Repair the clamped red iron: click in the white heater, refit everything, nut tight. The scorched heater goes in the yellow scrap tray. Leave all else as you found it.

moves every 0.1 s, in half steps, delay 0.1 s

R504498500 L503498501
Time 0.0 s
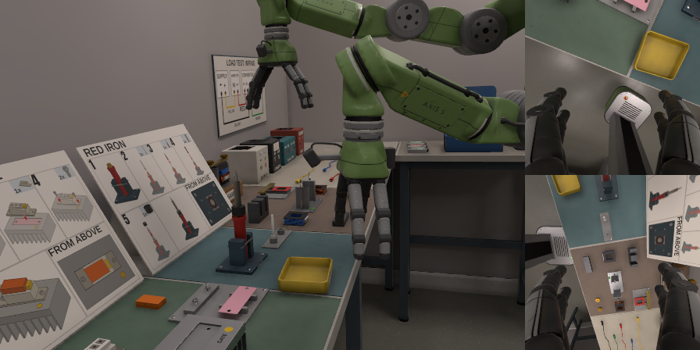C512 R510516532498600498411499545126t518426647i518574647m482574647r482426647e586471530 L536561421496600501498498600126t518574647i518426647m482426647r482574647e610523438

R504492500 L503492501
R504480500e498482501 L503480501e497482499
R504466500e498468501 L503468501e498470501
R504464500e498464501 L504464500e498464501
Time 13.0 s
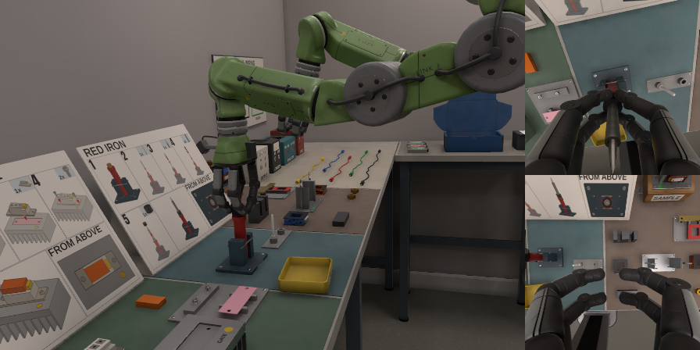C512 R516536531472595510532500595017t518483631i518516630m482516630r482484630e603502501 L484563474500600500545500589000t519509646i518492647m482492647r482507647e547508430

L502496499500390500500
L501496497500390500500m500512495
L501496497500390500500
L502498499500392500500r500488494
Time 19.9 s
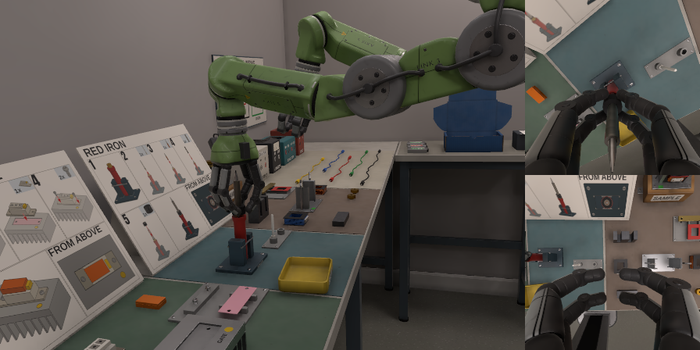C512 R516535531472595510532500595017t518483631i518516630m482516630r482484630e603502501 L484563474500600499582500557008t518512647i518487647m482487647r482513647e547505430

L502500499500496500500i500506500m500505500r500494500
L502500499498492501500t500499499i500507499m500505500r500494500
L501500497500474500500t500496498i500504498m500503499r500497499
L501500497501450502500t500493497i500508496m500507496r500493496
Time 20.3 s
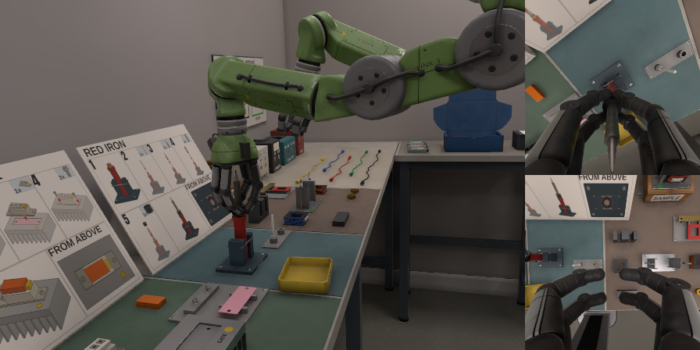C512 R516535531472595510532500595017t518483631i518516630m482516630r482484630e603502501 L485563475500600500580500560001t518508648i518491648m482491647r482508648e547506430

L501498497501420502500t500490496i500509495m500510495r500491495
L504498499500398500500i500510495r500491495
L501498497500386500500r500491496
L501498497500384500500t500492496i500511495m500510495r500490495
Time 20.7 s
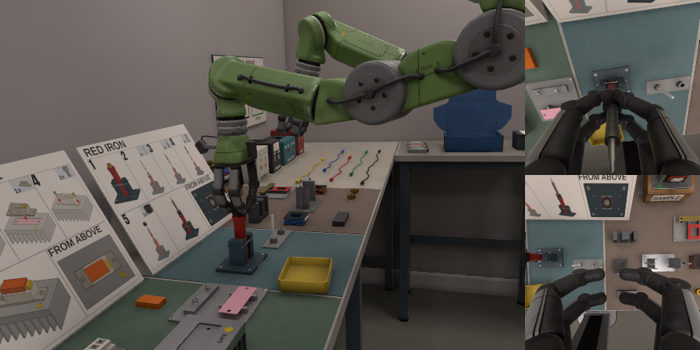C512 R516535531472595510532500595017t518483631i518516630m482516630r482484630e603502501 L484563474500600500540500592000t519506647i518494646m482493646r482506646e548508430

L504496499500384500500t500491496i500512495m500512495r500489495
L504496499500384500500i500511495r500488495
L502496499500382500500r500488494
L502496499500384500500t499493497m500512494
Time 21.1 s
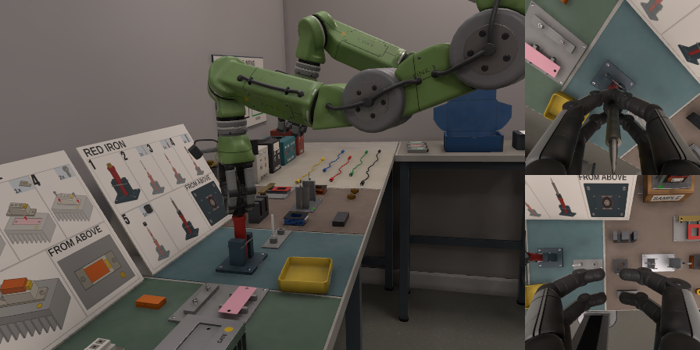C512 R516535531472595510532500595017t518483631i518516630m482516630r482484630e603502501 L484563474500600500459500591000t520503645i518497645m482493646r482506646e547511430

L502496499498384501500
L502496499498384501500
L502496499501382502500
L501496497501382502500r500487494
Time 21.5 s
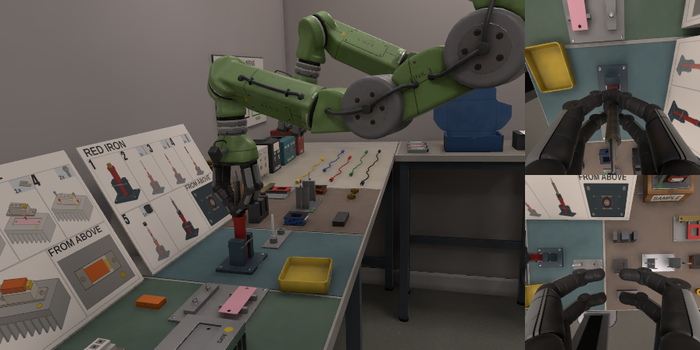C512 R516535531472595510532500595017t518483631i518516630m482516630r482484630e603502501 L485563474500600500405500531000t520503646i518496645m482494646r482505646e547513431

L501496497500384500500
L501498497500384500500
L501496497500382500500
L501496497500384500500
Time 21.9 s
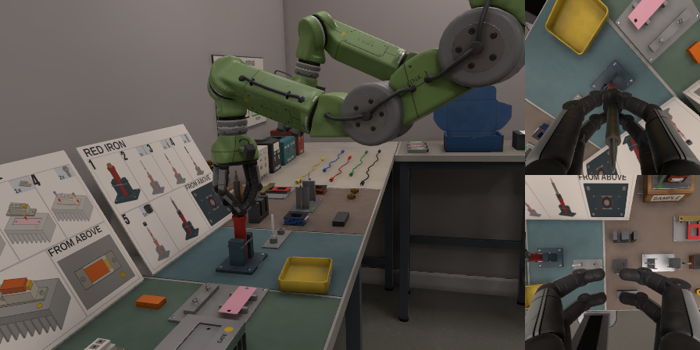C512 R516535531472595510532500595017t518483631i518516630m482516630r482484630e603502501 L485563475500600500413500451000t520502645i518496646m482493646r482505646e547516431

L501498497500384500500
L501498497500382500500
L501496497500382500500
L503496497500384500500m500513494
